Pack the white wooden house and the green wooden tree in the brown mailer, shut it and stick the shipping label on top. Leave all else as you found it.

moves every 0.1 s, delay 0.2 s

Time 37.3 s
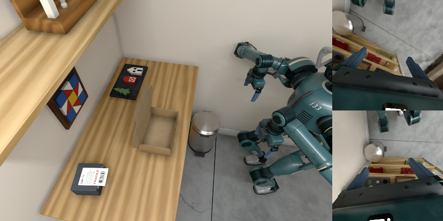C552 R614705440499600500508500400110e614684507 L606705358499600500508500400110e645661295

hold
R500498500 L500498500
R500494500e500494500 L500494500e500494500
R500488500e500488500 L500488500e500487500
R500482500e500481500 L500482500e500481500
R500477500e500478500 L500477500e500478500
R500472500e500475499 L500472500e500476501
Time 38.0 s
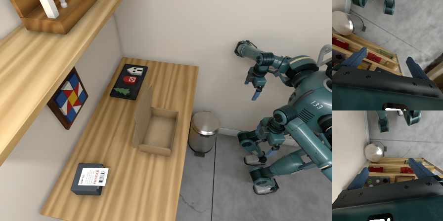C552 R614700440499600500508500400110e614680507 L606700358499600500508500400110e645657295

R500475500e500476499 L500474500e500477501
R500478500e500479500 L500478500e500479500
R500479500e500479500 L500480500e500479500
R500479500e500479500 L500479500e500479500
R500480500e500479500 L500480500e500479500
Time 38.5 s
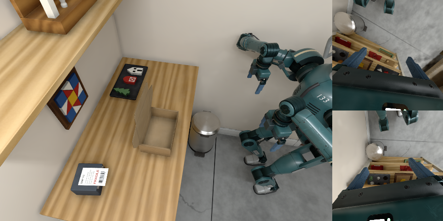C552 R614687440499600500508500400110e614667507 L606687358499600500508500400110e645645295

R500479500e500479500 L500479500e500479500
R500479500e500479500 L500479500e500479500
R500480500e500480500 L500480500e500480500
R500480500e500480500 L500480500e500480500
R500480500e500480500 L500480500e500480500
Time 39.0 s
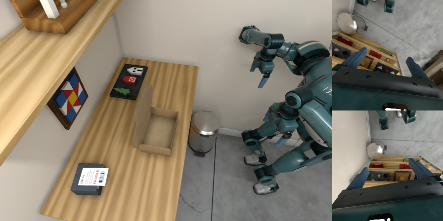C552 R614678440499600500508500400110e614659507 L606677358499600500508500400110e645636295

R500480500e500480500 L500480500e500480500
R500481500e500480500 L500481500e500480500
R500480500e500480500 L500480500e500480500
R500480500e500480500 L500480500e500480500
R500482500e500481500 L500482500e500481500
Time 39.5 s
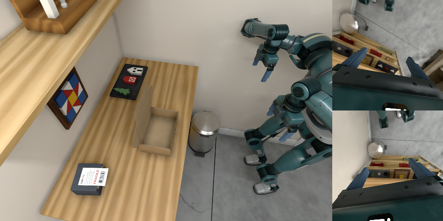C552 R614667440499600500508500400110e614648507 L606667358499600500508500400110e645626295

R500487500e500484501 L500487500e500483499
R500493500e501490502 L500492500e500488499
L500497500
hold
R500499500
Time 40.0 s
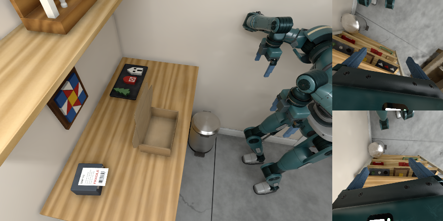C552 R614660440499600500508500400110e614639507 L606660358499600500508500400110e645616295

hold
hold
B502500502
B509501507
B519502515
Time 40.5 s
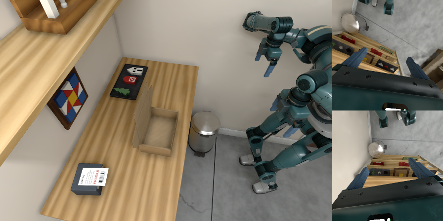C552 R614660440499600500508500400110e614639507 L606660358499600500508500400110e645616295

B530503523
B540504530
B548505536
B555507542
B561508548
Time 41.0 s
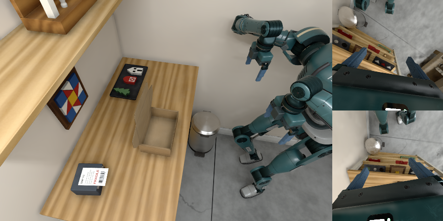C552 R599660431499600500515500401110e597639500 L597660349499600500515500401110e641616290

B566509551
B570509553
B571509554
B570509555
B568509554
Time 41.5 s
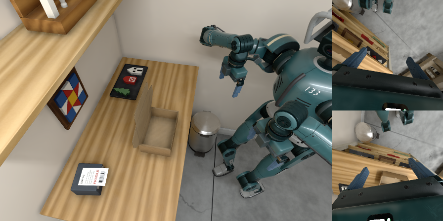C552 R564660405499600500533500406110e552639473 L577660323499600500533500405110e632616274

B566509551
B561508547
B555507542
B547506537
B539505530
